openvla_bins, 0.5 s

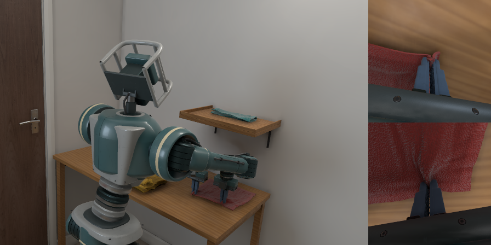R 195 388 1525, -10 97 24, 86 21 -47, 4. L 55 359 1597, -10 96 25, -86 -21 46, 4. Base. Camera 754, 8 -97 -24

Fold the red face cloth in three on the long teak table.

102 131 101 130 105 121 0 97 134 88 130 105 121 0 128 128 128
